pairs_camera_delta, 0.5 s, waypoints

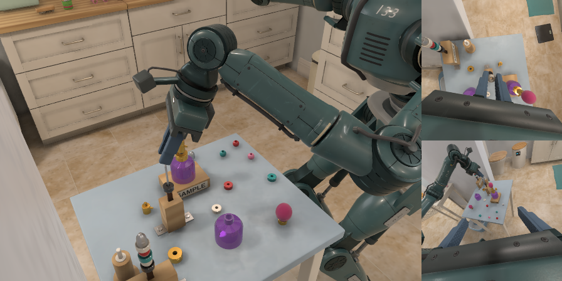R 116 -370 856, -41 89 -23, -81 -24 53, 110. L -79 22 622, -39 77 50, -17 -60 78, 16. Base. Camera 590, -3 -79 -61

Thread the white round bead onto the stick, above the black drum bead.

L: position x=-4 y=+6 z=+3 rotation rx=+0.0 ry=-0.1 rz=+0.0 grip=-6 | base forward=+0 left=+0 turn_left=+0.0
